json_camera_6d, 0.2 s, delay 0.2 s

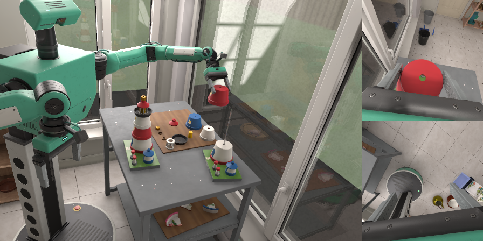R -321 129 749, -11 86 50, -36 43 -83, 110. L 200 -151 1390, 26 92 -30, -90 12 -42, 83. Base. Camera 945, 11 -86 -50
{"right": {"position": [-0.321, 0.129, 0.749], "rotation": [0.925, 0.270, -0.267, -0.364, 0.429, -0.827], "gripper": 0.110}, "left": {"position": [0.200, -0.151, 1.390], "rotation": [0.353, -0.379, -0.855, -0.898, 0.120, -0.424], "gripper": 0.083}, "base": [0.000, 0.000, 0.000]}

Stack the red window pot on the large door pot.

{"right": {"position": [-0.320, 0.131, 0.749], "rotation": [0.925, 0.271, -0.267, -0.364, 0.429, -0.826], "gripper": 0.110}, "left": {"position": [0.261, -0.107, 1.362], "rotation": [0.346, -0.380, -0.858, -0.899, 0.126, -0.419], "gripper": 0.075}, "base": [0.000, 0.000, 0.000]}
